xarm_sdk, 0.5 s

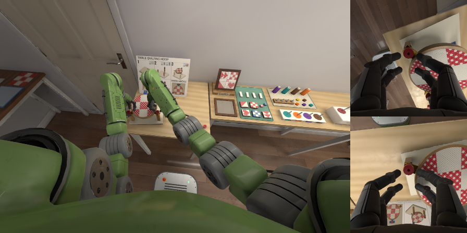R 535 169 1007, 1 0 -100, 6 100 0, 32, tips 18 -23 147, 18 24 146, -18 22 146, -18 -22 146. L 490 348 1007, 0 -1 -100, 95 -32 0, 32, tips 19 23 146, 18 -24 147, -18 -22 147, -18 22 146. Base. Camera 101 9 1650, 51 5 -86, 10 -99 0
right.set_servo_cartesian([534.7, 168.9, 1007.2, -179.9, 0.8, 176.5])
right.set_gripper_position(213)
right.move_thumb(18.0, -23.4, 146.8)
right.move_index(18.4, 24.1, 146.5)
right.move_middle(-18.4, 22.1, 146.1)
right.move_ring(-18.4, -22.1, 146.2)
left.set_servo_cartesian([489.6, 348.3, 1007.5, 179.9, 0.3, 71.3])
left.set_gripper_position(213)
left.move_thumb(18.6, 23.3, 146.4)
left.move_index(18.4, -24.3, 146.6)
left.move_middle(-18.4, -22.0, 146.6)
left.move_ring(-18.4, 22.2, 145.9)
base.move(0.0, 0.0, 0.0)

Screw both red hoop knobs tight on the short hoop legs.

right.set_servo_cartesian([525.5, 186.9, 1007.3, -180.0, -0.2, 244.0])
right.set_gripper_position(210)
right.move_thumb(18.0, -23.2, 146.8)
right.move_index(18.4, 23.8, 146.7)
right.move_middle(-18.4, 23.3, 147.0)
right.move_ring(-18.4, -23.7, 146.7)
left.set_servo_cartesian([508.4, 353.8, 1007.2, 180.1, 0.4, 138.5])
left.set_gripper_position(207)
left.move_thumb(18.6, 23.7, 146.5)
left.move_index(18.4, -23.1, 147.0)
left.move_middle(-18.4, -23.0, 146.7)
left.move_ring(-18.4, 23.4, 146.0)
base.move(0.2, 0.1, 0.0)
